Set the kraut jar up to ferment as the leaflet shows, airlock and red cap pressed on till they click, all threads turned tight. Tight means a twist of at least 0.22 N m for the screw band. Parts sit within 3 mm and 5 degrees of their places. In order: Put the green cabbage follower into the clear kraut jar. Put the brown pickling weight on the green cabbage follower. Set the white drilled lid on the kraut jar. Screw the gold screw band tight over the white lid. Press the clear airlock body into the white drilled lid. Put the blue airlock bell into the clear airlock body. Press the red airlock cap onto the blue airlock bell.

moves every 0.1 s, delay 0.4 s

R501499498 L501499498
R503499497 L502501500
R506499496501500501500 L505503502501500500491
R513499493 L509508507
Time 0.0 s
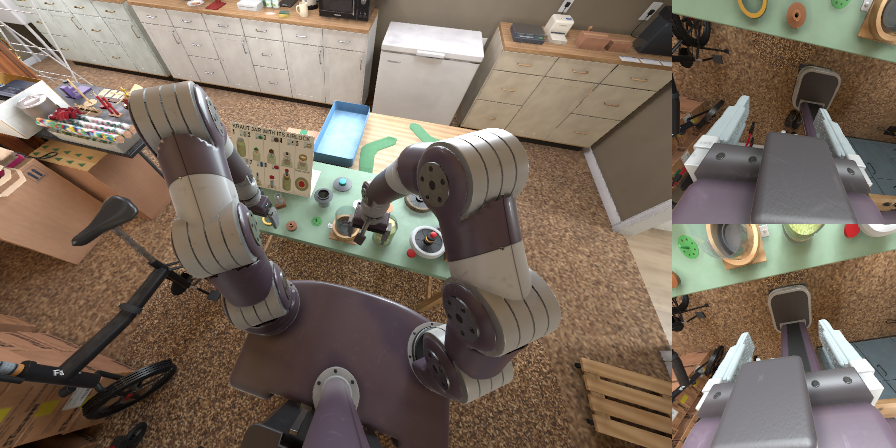C560 R524661330500600499596499472094e537546292 L436665346500600499596500473094e447546315

R520499488 L514514511501500500485
R528500484 L519520517
R534500481 L524525522501500500489
R538500479500500499500 L527529525
R540500477 L528530526501500500488
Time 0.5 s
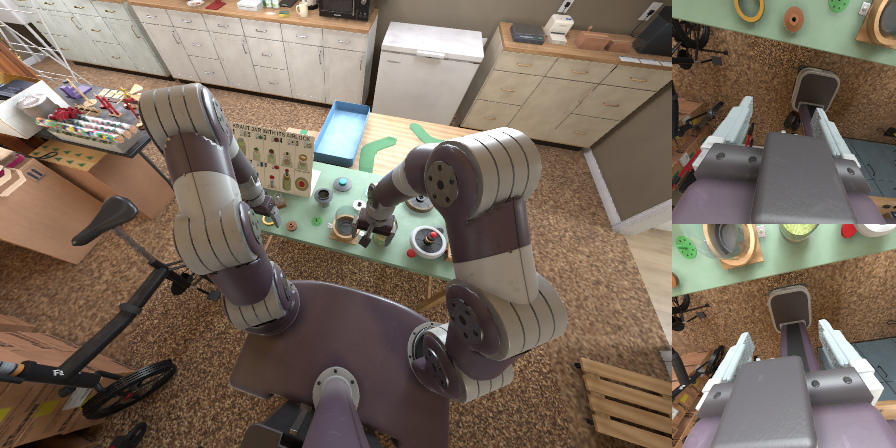C560 R530661327499600500596501472094e541544291 L439669350500600500596500473074e449549320

R541499477 L528530525
R541499477 L528530525501500499492
R540499477 L528531526
R539500477 L527531527501500500497
R535500480 L527530527
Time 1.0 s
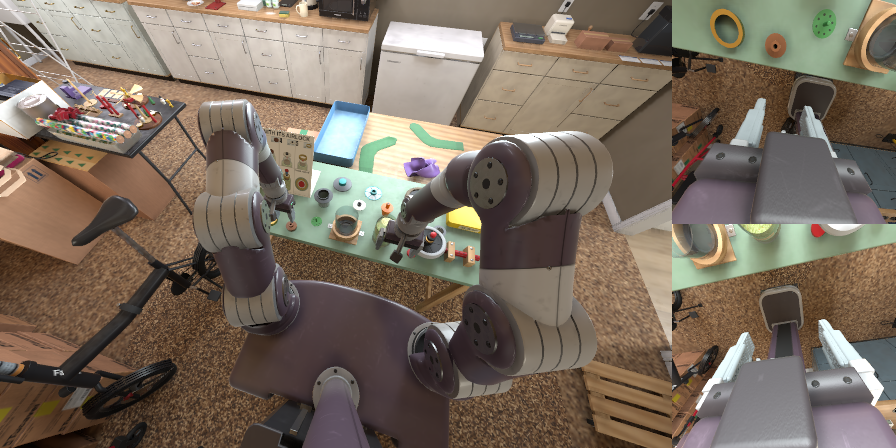C560 R548661317499600500596501472094e549541286 L451684362499600500596501473051e454561332

R529499483 L527530526
R521499487 L525530524501500499500
R513500491 L522530521
R507500496 L516527515
R503499498 L510522510
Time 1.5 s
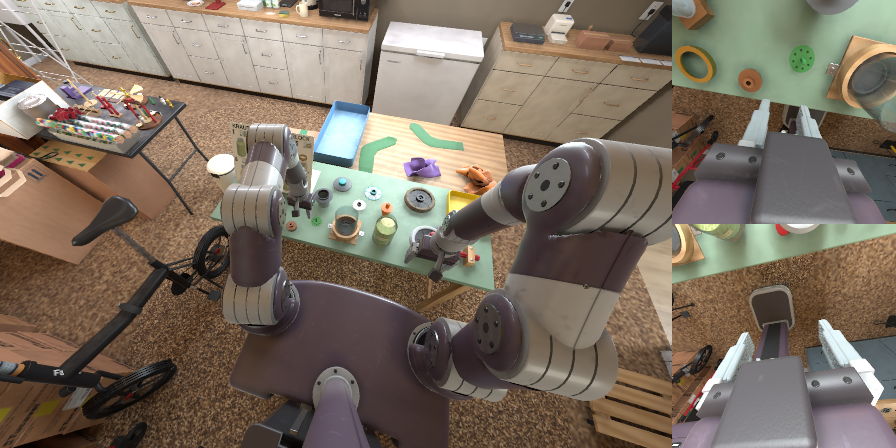C560 R567661306499600501596501472094e560539280 L466701377499600499596501473040e464580344

L507515507
L504508503
L502503501
hold
hold
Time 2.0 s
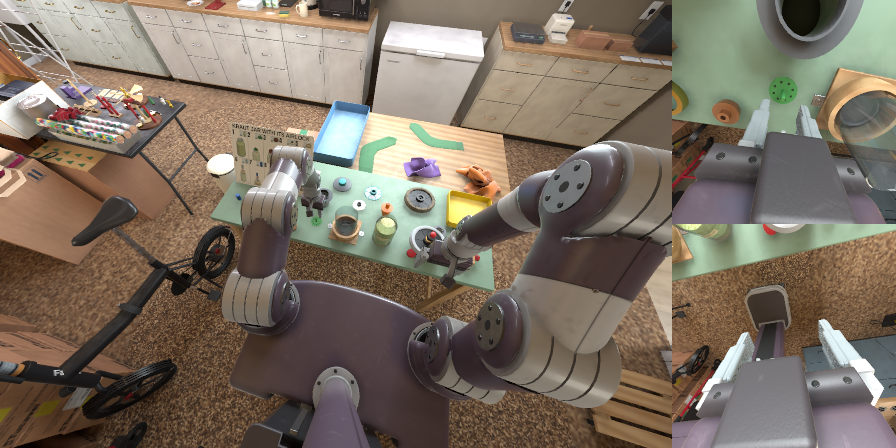C560 R573661303499600500596501472094e564539278 L475717386500600499596500473040e471601348

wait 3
R500499498 L499498499
hold
hold
L500500498
L499502498
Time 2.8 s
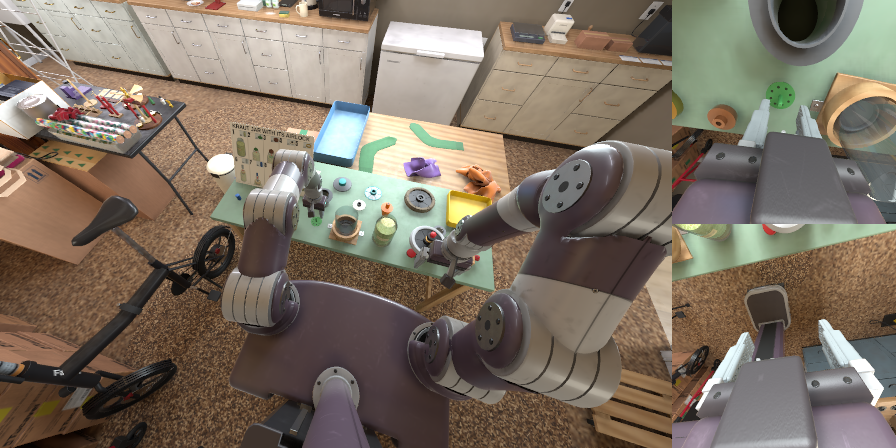C560 R573661303500600500596500472094e564539278 L476718387500600500596500473040e472602349

L498505499
L496511499
L495516498
L497517498
L499515498
L500510499
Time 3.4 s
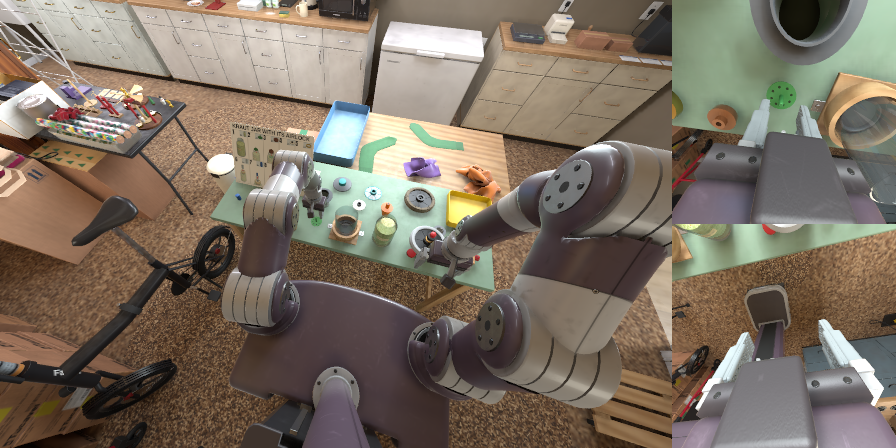C560 R573661303500600500596500472094e564539278 L475719387500600500596500473040e471603349

L500505499
hold
hold
L500499499500500500460
hold
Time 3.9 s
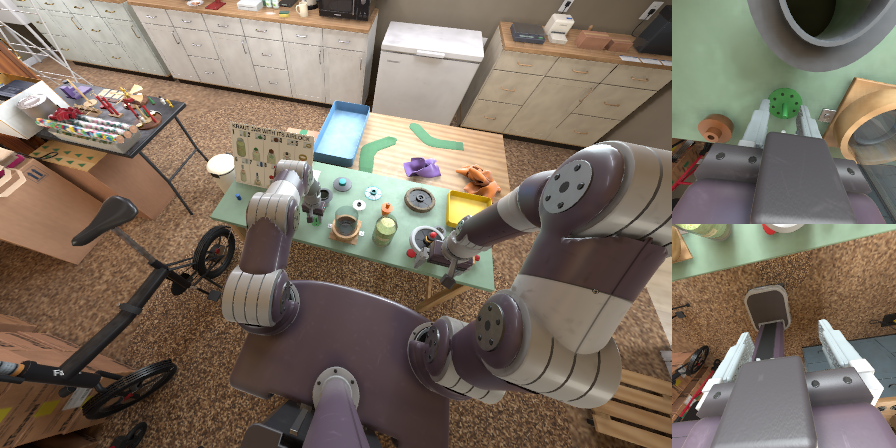C560 R573661303500600500596500472094e564539278 L474728386500600500596500473040e470612349

hold
hold
hold
hold
L500496499
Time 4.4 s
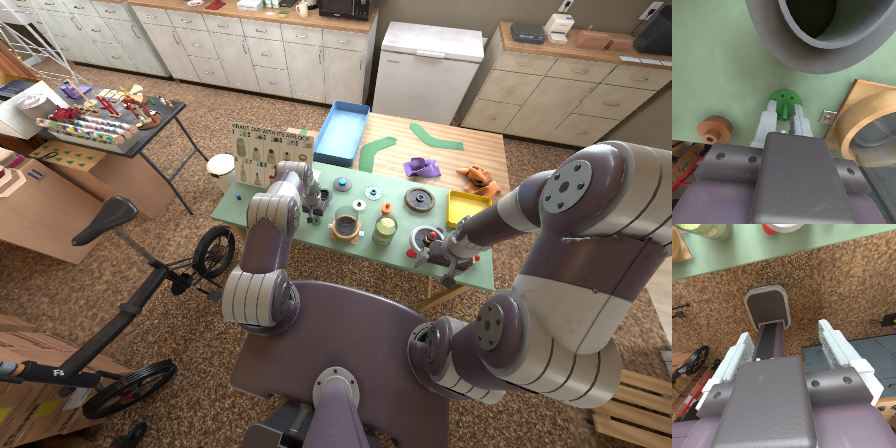C560 R573661303500600500596500472094e564539278 L474728387500600500596500473007e470612349

L500492498
L501484498
L503474498
L507465497
L511458496
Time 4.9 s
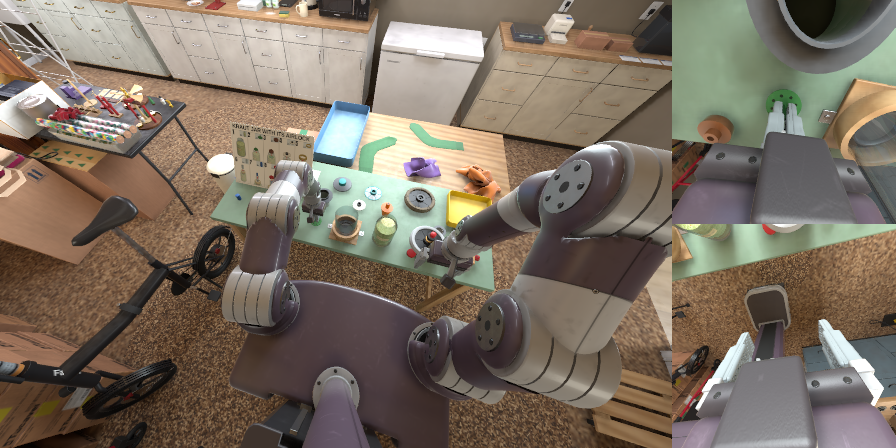C560 R573661303500600500596500472094e564539278 L474727386500600500596500473007e470610349

L516454494
L520452492
L524453491
L528456490
L535464488
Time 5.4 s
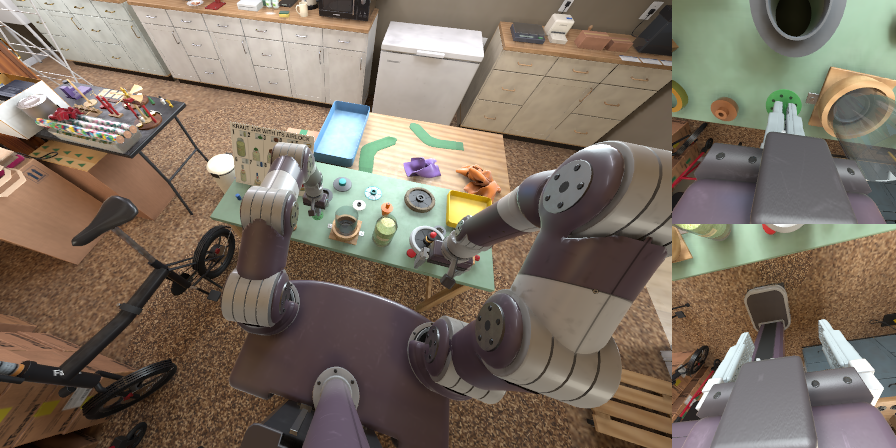C560 R573661303500600500596500472094e564539278 L478710385500600501596500473007e472596348

L541473486
L546481485
L549486485
L550488485
L550488484
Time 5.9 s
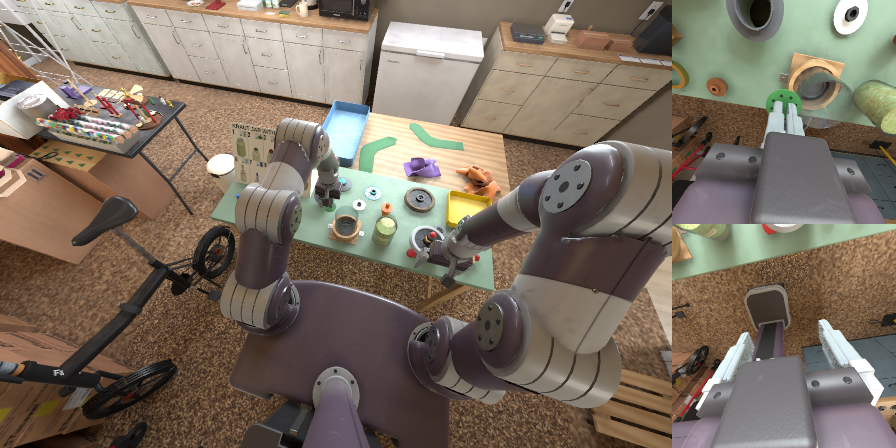C560 R573661303500600500596500472094e564539278 L494687381499600501596501473007e481576340

R499499499 L549488483
L549488484
L548489484
L547490484
L544494486
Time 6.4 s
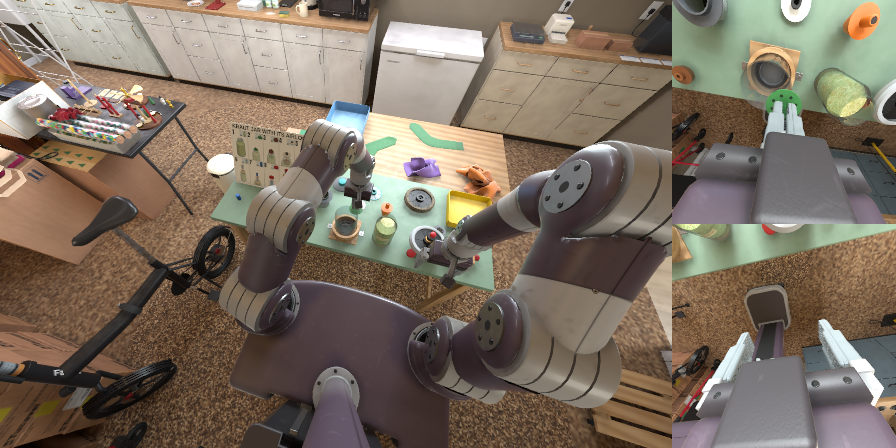C560 R573661303500600500596500472094e563539278 L523680372499600501596501474007e498571331

L537500488
L526507491
L516511494
L508510497
L503506499
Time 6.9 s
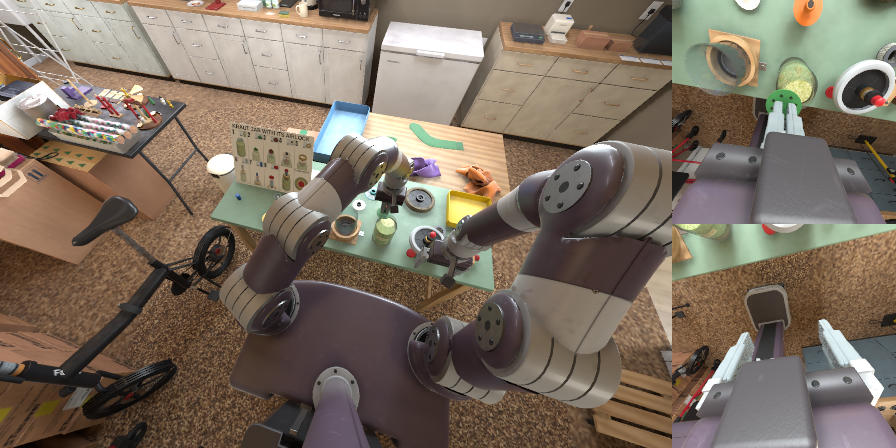C560 R573661303500600500596500472094e563539278 L546676365499600501596501474007e509574325

L500502499500500499500
hold
L499499499
hold
L499499499
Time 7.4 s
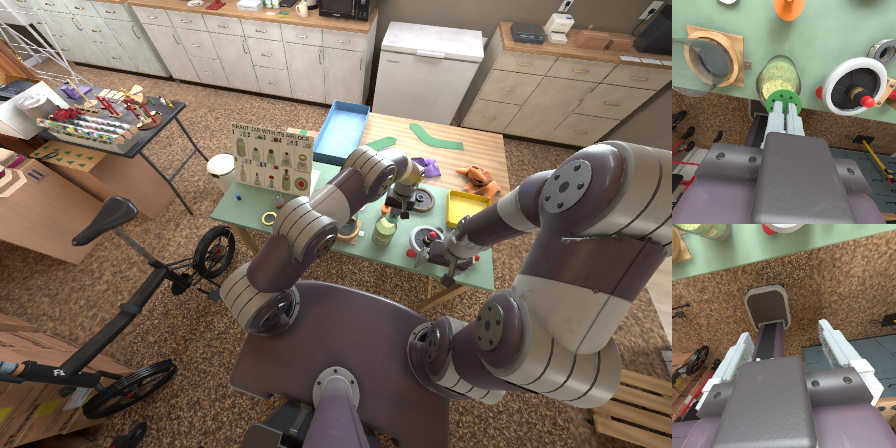C560 R573661303500600500596500472094e563539278 L553681363499600500596501473007e514580324

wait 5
L498499499
hold
hold
hold
L497499500
L495499501
L494499501
L494499500
L494499500
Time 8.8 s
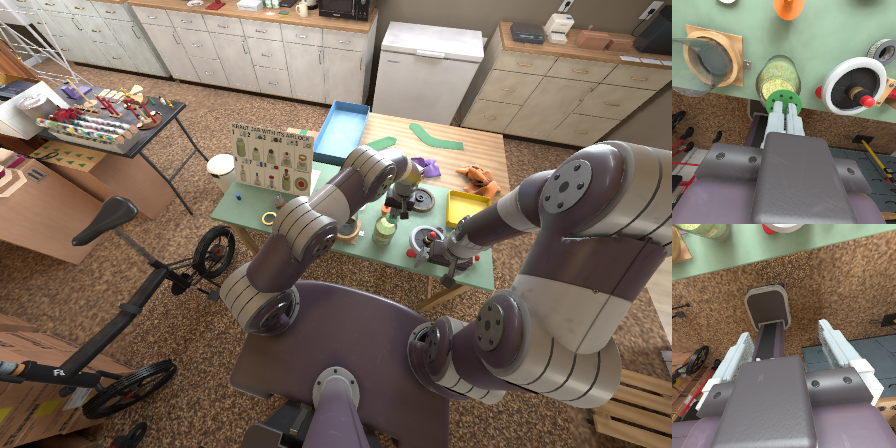C560 R573661303500600500596500472094e563539278 L553681363500600500596500473007e514580324

L495499501
L497499500
hold
L499499499
hold
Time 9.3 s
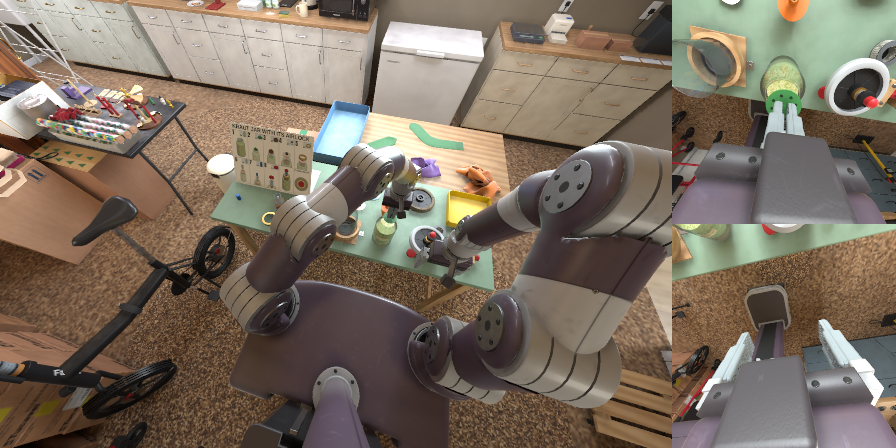C560 R573661303500600500596500472094e563539278 L550681364500600500596500473007e513579325

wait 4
L499501499
L499505499
L499509500
L499513500
L499515499
L499515499
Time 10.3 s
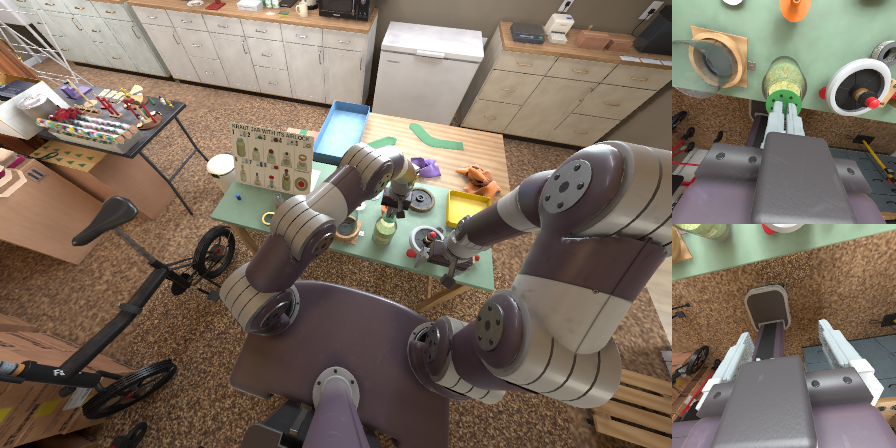C560 R573661303500600500596500472094e563539278 L550681364500600500596500473007e513579325

L499516499
L499519499
L499518500
L499515499
L499509499
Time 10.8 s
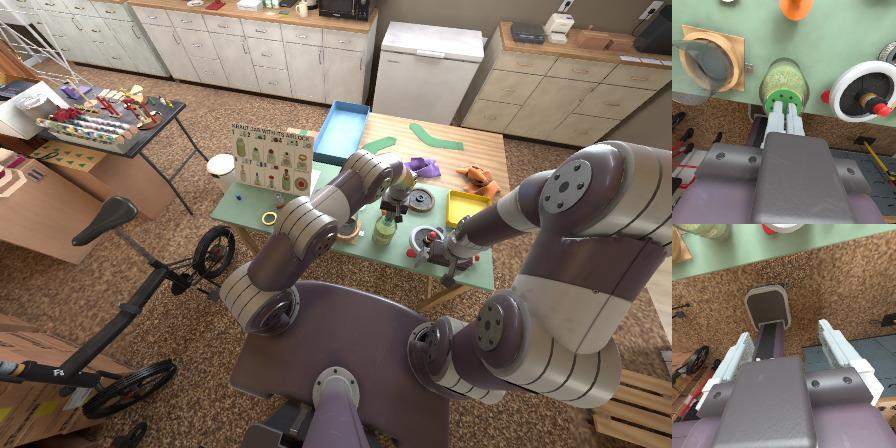C560 R573661303500600500596500472094e563539278 L550689364500600500596500473007e514585326

L499504499
L498502499
hold
hold
hold
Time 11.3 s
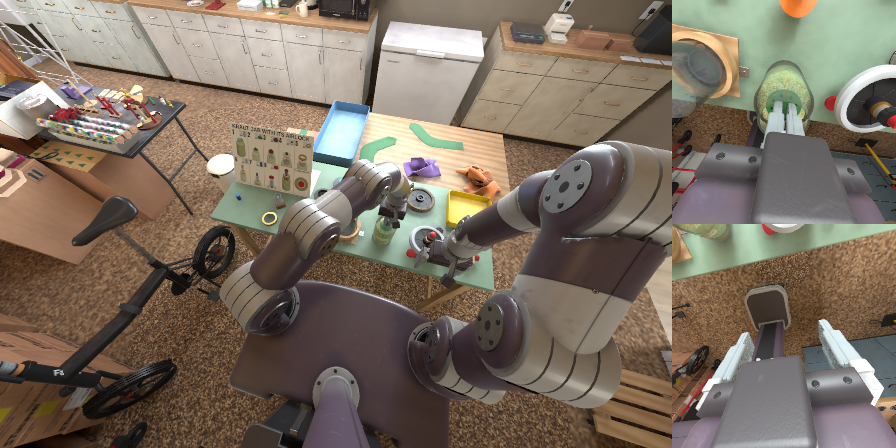C560 R573661303500600500596500472094e563539278 L550697364500600500596500473007e515592327

L498500499500500500511
hold
hold
hold
hold
hold
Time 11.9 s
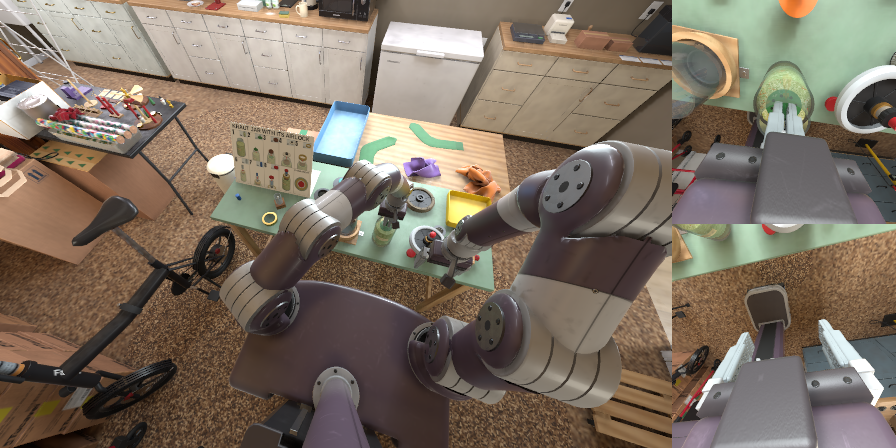C560 R573661303500600500596500472094e563539278 L550698364500600500596500473007e515593327

L499497499
L499493499
L499488499
L499483499
L499476499
L497471499500500500503
